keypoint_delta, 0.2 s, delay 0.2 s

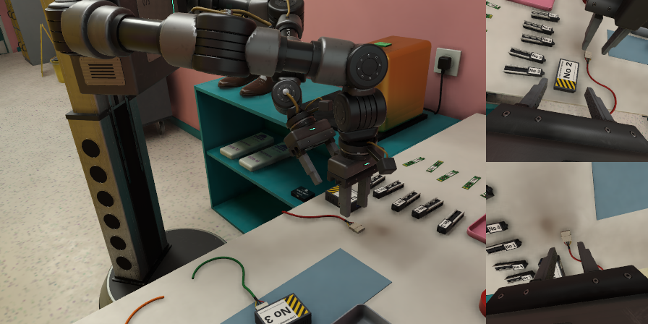R 186 488 692, 0 100 1, -82 0 -58, 40. L 161 484 821, 39 71 -59, -83 0 -56, 72. Camera 542, -4 47 88, 100 8 0

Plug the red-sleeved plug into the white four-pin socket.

R500506500500500499499500499 L500500500
